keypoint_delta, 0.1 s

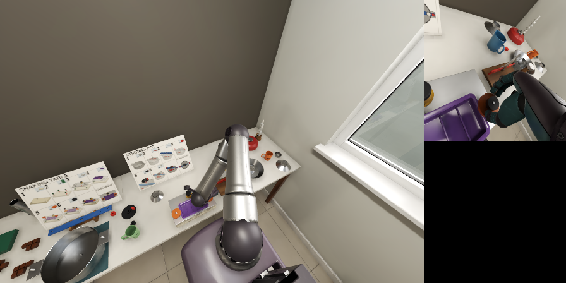R -20 877 394, 0 100 1, 50 -1 87, 37, tips 15 21 125, 24 73 125, 7 73 126, -10 41 66, -21 39 59. Base. Camera 990, 0 71 71, 100 0 0

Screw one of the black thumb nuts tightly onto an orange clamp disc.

R502499498531501487461501511t500499500i500499500m500500500r500500499l500500500 B500500500
